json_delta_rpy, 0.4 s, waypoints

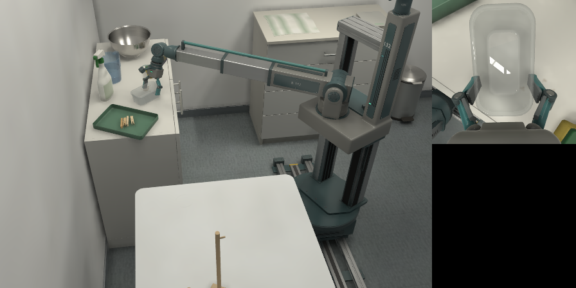R 671 -703 34, 36 9 -93, 24 -97 0, 89. Base. Camera 1549 1221 1388, -43 -64 -64, -83 56 0

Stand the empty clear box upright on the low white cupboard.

{"arm": {"position": {"x": 0.2, "y": 0.0, "z": 0.0}, "rotation": {"roll": 0.1, "pitch": 0.0, "yaw": 0.0}, "grip": 1.00}, "base": {"forward": 0.1, "left": 0.1, "turn_left": 0.0}}
